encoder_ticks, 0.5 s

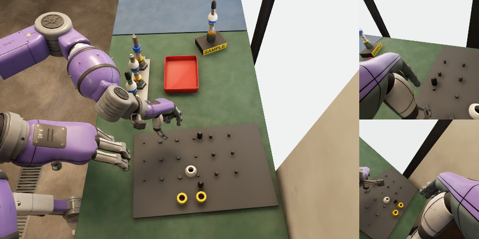R joints 134 30 -66 118 -97 110 -97, 418 -46 381, 0 0 -100, 100 0 0, 96, tips 15 -12 123, 21 106 124, 4 106 125, -13 107 122. L joints 105 43 -90 110 40 -81 116, 577 132 111, 21 -27 -94, -79 -61 0, 28, tips 15 -17 124, 15 -77 125, 6 -44 74, -10 -41 66. Torso joints 441. Base. Camera 558 -250 806, 6 51 -86, 98 -18 -4
3578,2393,1302,3393,950,3304,950,96,15,-12,123,21,106,124,4,106,125,-13,107,122,3243,2537,1025,3294,2501,1131,3367,28,15,-17,124,15,-77,125,6,-44,74,-10,-41,66,441,0,0,2048

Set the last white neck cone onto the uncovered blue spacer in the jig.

3579,2392,1304,3392,950,3305,950,96,15,-12,123,21,106,124,4,106,125,-13,107,122,3194,2301,1011,3122,2450,1016,3531,28,15,-17,124,15,-77,125,6,-44,73,-10,-41,66,441,0,0,2048
